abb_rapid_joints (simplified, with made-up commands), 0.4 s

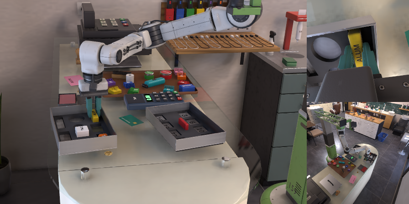R joints 36 70 -89 96 70 -93 142, 886 64 1036, 0 0 -100, -99 -14 0, 19. Torso joints 586. Base. Camera 951 1457 1660, -18 -90 -38, -98 19 3
MoveAbsJ [35.6,69.6,-89.5,96.3,69.6,-92.7,142.4], v10, fine, tool0;
g_MoveTo 19.4;
Set_torso [585.8];
Set_base [0.0,0.0,0.0];

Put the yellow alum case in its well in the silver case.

MoveAbsJ [35.6,69.3,-89.6,96.0,69.3,-92.5,142.2], v10, fine, tool0;
g_MoveTo 34.6;
